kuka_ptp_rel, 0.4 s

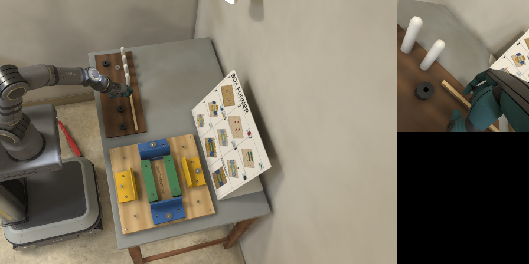R joints 24 11 48 126 -65 23 81, 461 132 51, 0 3 -100, 100 -5 0, 19, tips 14 17 90, 14 62 91, 6 37 62. Torso joints 432. Base. Camera 438 -763 1375, 20 44 -88, 96 -25 9

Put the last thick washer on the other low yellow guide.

PTP_REL {A1 1.13, A2 -2.44, A3 2.95, A4 -2.40, A5 9.07, A6 3.94, A7 -4.75}
GRIP(19.6)
